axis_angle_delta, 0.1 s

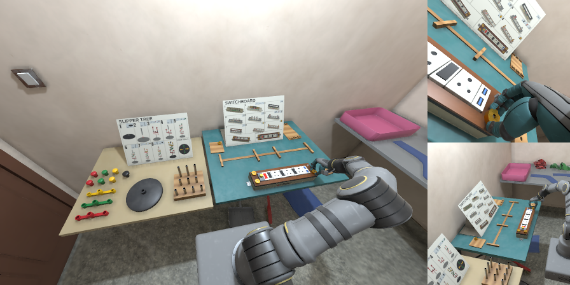R 358 -456 65, 0 0 -100, 98 -21 0, 16, tips 10 25 104, 21 53 106, 5 54 105. Base. Head -10 44. Camera 20 143 695, 71 -12 -69, -17 -98 0

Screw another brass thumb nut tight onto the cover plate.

position: 0.0 0.0 0.0; rotation: 0.00 0.00 -1.00 23.5; gripper: 0.1; thumb: 0.4 1.7 -0.6; index: -0.2 -1.2 -0.4; middle: 0.0 -0.8 -0.3
base: 0.0 0.0 0.0
